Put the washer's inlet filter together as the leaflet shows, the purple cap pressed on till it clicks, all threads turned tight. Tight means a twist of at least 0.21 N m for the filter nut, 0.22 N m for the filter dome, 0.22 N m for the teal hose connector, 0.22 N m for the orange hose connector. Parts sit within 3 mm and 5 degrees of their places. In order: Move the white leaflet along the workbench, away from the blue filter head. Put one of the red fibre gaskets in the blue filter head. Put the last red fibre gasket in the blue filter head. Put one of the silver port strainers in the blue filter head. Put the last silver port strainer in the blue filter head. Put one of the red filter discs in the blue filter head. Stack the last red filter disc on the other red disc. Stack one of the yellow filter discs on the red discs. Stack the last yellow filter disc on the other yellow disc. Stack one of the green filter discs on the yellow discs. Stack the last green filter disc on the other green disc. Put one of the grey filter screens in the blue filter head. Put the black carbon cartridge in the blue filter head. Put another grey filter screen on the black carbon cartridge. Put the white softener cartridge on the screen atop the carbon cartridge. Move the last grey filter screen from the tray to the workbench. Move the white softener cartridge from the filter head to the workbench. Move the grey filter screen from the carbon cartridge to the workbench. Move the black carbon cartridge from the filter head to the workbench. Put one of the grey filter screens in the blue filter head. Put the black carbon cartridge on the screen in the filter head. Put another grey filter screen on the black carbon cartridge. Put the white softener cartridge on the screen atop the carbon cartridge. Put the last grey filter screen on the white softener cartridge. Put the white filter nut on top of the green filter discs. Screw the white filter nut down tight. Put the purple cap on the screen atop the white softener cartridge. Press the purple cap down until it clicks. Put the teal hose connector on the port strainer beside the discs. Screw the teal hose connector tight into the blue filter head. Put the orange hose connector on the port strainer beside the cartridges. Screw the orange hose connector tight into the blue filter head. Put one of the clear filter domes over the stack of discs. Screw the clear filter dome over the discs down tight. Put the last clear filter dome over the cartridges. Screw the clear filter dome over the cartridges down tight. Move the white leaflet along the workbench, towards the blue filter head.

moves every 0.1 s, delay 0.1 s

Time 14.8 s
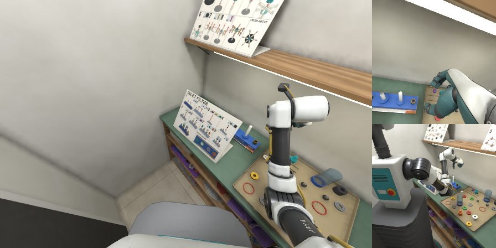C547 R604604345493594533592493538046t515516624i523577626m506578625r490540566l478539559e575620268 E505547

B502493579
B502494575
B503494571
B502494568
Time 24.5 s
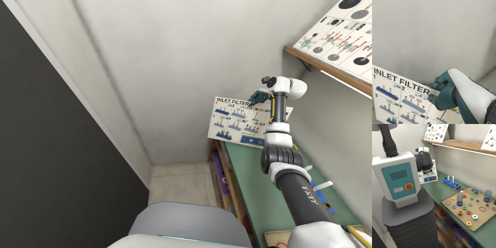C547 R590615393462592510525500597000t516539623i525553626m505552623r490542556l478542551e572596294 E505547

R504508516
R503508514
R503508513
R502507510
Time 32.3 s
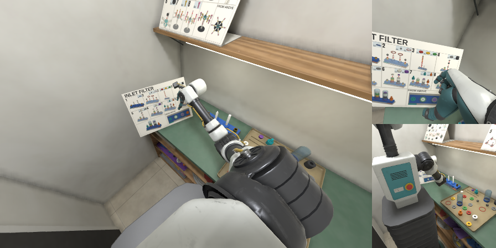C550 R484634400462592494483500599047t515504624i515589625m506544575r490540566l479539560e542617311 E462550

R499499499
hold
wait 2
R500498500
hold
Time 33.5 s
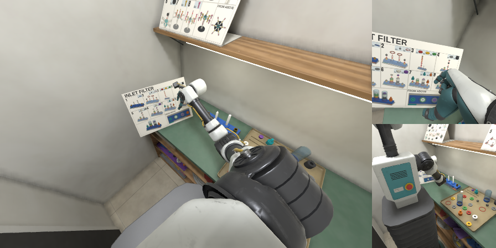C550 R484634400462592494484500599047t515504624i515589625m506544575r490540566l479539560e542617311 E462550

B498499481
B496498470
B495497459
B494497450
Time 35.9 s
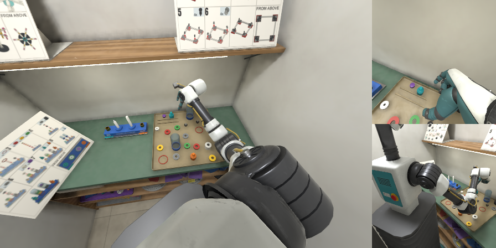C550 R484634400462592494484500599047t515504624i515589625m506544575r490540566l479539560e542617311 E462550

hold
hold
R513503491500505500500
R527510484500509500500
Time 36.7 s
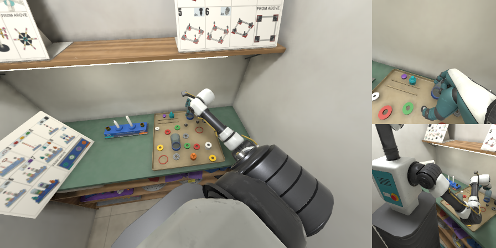C550 R499643393462592499498500600047t515504624i515589625m506544575r490540566l479539560e559618303 E462550

R540536476500508499500
R538537477500508499500
R533536481500509500500
R525531485500509500500
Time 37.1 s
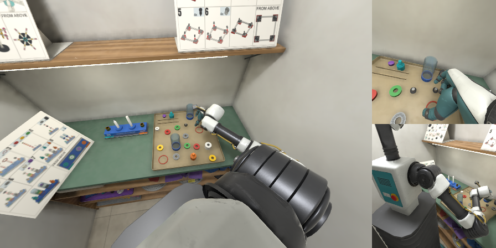C550 R517660383463593504511500599047t515504624i515589625m506544575r490540566l479539560e580612290 E462550

R514519491
R505508496
hold
hold
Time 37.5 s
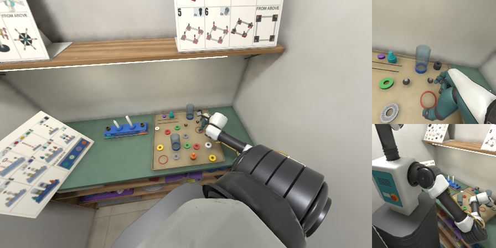C550 R521665381463593506515500599047t515504624i515589625m506544575r490540566l479539560e581613287 E462550

hold
hold
hold
R499499500500501500500
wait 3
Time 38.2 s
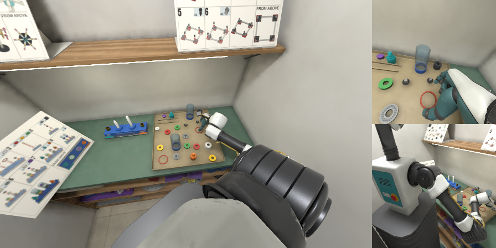C550 R521665381463593506516500599047t515504624i515589625m506544575r490540566l479539560e580613287 E462550

R499510501
R499521501
R499526500
R498523500
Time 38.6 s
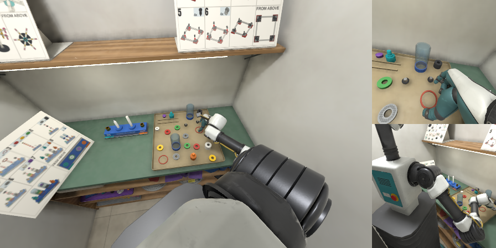C550 R520671382463593506516500599047t515504624i515589625m506544575r490540566l479539560e576618285 E462550

R499518500
R499513500
R499507500
hold
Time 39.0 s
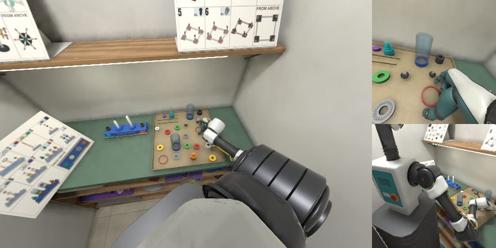C550 R521678382463593506516500599047t515504624i515589625m506544575r490540566l479539560e572621284 E462550

hold
hold
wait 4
Rt500504500i500494500
Rt500512500i500487500
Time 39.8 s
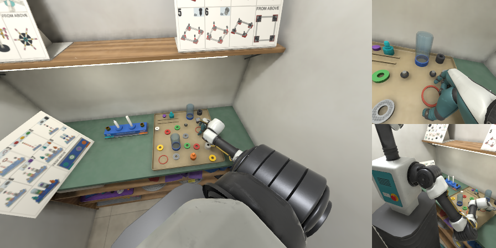C550 R520678382463593506516500599047t515504624i515588625m506544575r490540566l479539560e572621284 E462550

Ri500487500
Rt499511500i500488500
R500501499t499510500i500495500
Rt499500500i500498500r500500499l500500499
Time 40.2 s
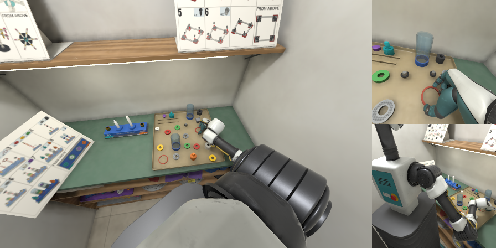C550 R520678382463593506516500599031t516513625i515575625m506544575r490540566l479539560e572621284 E462550

R500501499t500507499i501491499m500500498r500500498l500501498
Rt499509499i501489499m500500497r500500497l501500497
R500500499t499511499i501488498m500500497r500500497l501500497
R500494498t499511499i501489498m500500497r500500497l501500497
R498484499t499512498i501488497m500500497r500500497
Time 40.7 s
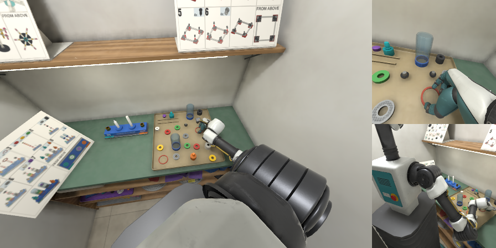C550 R520677382463593507516499599025t517517624i516571625m506544572r490540563l479539557e572621284 E462550

R489474502503500500500t500511498i501489497m500500497r500500497l500500498
R478468506505500501500t500506499i500493499m500500497r500500497l500500498
R466466509507500502500t500505499i500495499m500500497l500501498
R458465511507500502500m500500497r500501498
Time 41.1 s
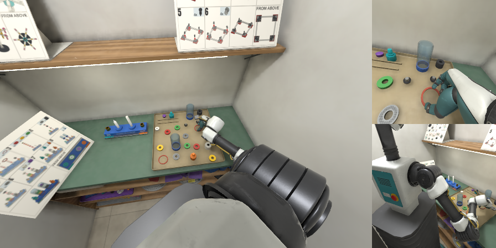C550 R517670383462592509516497599025t516517624i516571625m506544568r490540560l479539554e573620285 E462550

R454467512507500502500m500501498l500501499
R454468513507500502500r499502499
R459472512507500502500
R465476510507500502500
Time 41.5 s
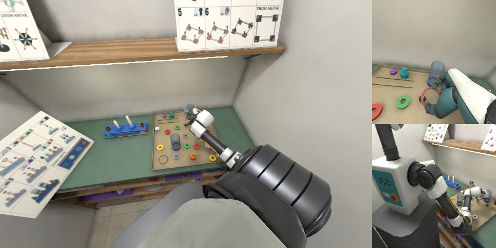C550 R498655389459589519517487598026t515517624i515571625m506545565r490542558l479541553e554628287 E462550

R479486505505500501500
R491493501503500501500
hold
hold
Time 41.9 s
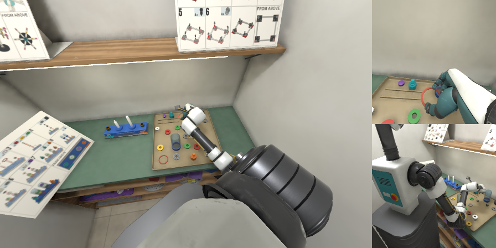C550 R491651391458588524517482597026t515517624i515571625m506545565r490542558l479541553e548630287 E462550

hold
hold
hold
B504506504
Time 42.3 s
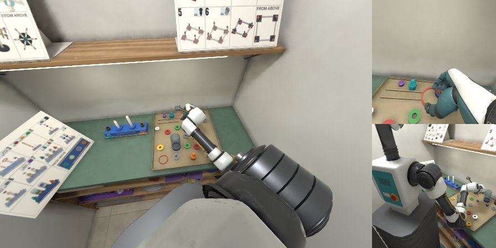C550 R491651391458587524517481597026t515517624i515571625m506545565r490542558l479541553e548630287 E462550

B511517512
B519530522
B526540529
B530547534
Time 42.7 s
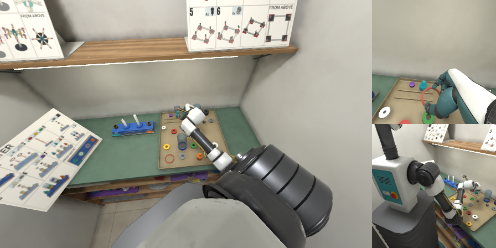C550 R489650390457587524517481597026t515517624i515571625m506545565r490542558l479541553e544630287 E462550

B531549535
B530547534
B527541530
B520531524
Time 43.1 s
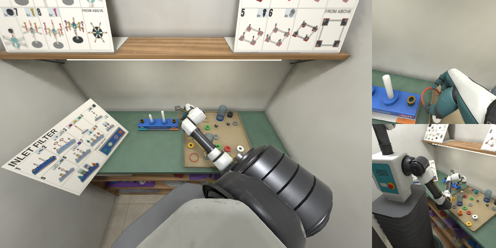C550 R492651391458587524517481597026t515517624i515571625m506545565r490542558l479541553e553630286 E462550

B512519515
B505508506
hold
hold
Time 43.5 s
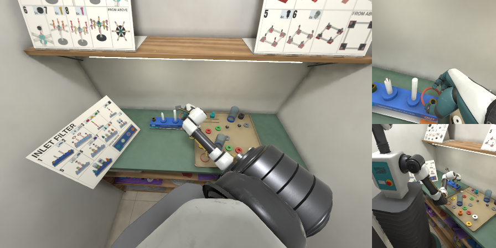C550 R493651391458587524517481597026t515517624i515571625m506545565r490542558l479541553e551630287 E462550

hold
hold
hold
hold
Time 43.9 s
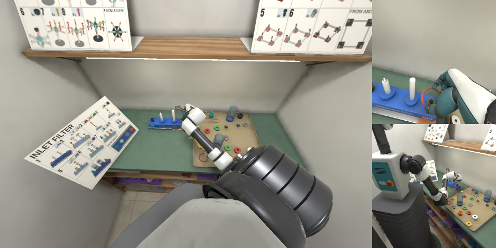C550 R491651391458587524517481597026t515517624i515571625m506545565r490542558l479541553e548630287 E462550

hold
hold
R498483500499500500500
R494468501497500499500
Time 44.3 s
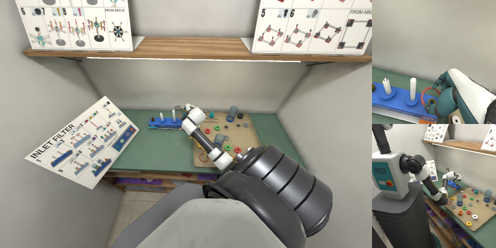C550 R491651391458587524517482597026t515517624i515571625m506545565r490542558l479541553e548630287 E462550

R481459506493500498500t500506500i501494499
R470467510489500497500t500505500i501495499
R464483512487500496500t500506499i500494499
R467498511488500496500t500505499i500495499
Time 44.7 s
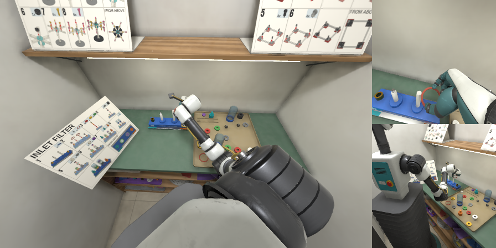C550 R483638393460590515517491598026t515517625i516570625m506545565r490542558l479541553e539628296 E462550

R479504507492500497500
hold
hold
R501498498
